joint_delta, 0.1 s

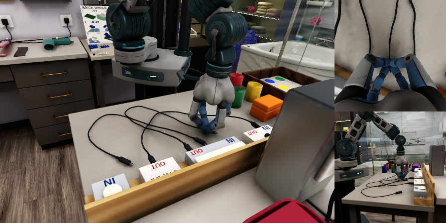R joints -6 -53 26 111 0 43 -63, 410 336 19, 0 -1 -100, -55 84 0, 6, tips 0 -11 154, 10 0 153, 0 14 155, -14 0 155. Torso joints 576. Base. Camera 908 334 360, -83 -20 -53, -26 96 5

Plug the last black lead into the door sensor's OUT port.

R499501502499500498500494t500506497i488500493m500483490r518500490 B500500500
